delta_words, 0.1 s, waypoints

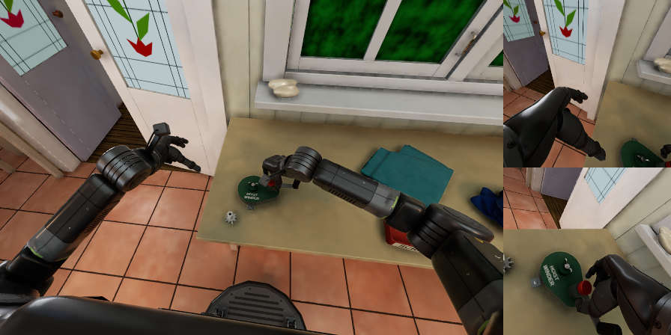R 68 587 401, 0 100 -1, -46 1 89, 30, tips 15 16 124, 15 77 125, 6 43 73, -10 41 63, -22 39 57. L -187 455 405, 55 77 33, 51 0 -86, 96, tips 15 12 123, 24 -105 124, 6 -106 125, -10 -40 66, -21 -39 60. Base. Head 7 51. Camera 679, 0 79 62, 100 0 0

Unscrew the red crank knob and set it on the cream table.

R right 0 cw 28 close 1t500500500i500500500m500500500r500500501l500500502 L right 0 tipaway 1 cw 1t500500500i499500500m499500500r500500500l500500500 B500500500 E496500
